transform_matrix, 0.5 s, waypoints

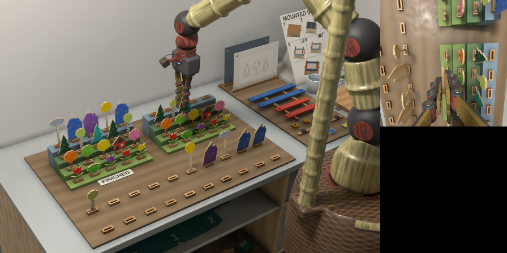R 521 377 195, -1 1 -100, 95 32 0, 3. Base. Camera -1031 849 1155, 80 -26 -55, -28 -96 4
matrix: -0.324 0.946 -0.007 0.521 0.946 0.324 0.006 0.377 0.008 -0.005 -1.000 0.195; gripper: 0.003
base: 0.000 0.000 0.000

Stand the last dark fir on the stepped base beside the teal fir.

matrix: -0.325 0.946 0.000 0.631 0.946 0.325 0.005 0.285 0.004 0.002 -1.000 0.182; gripper: 0.000
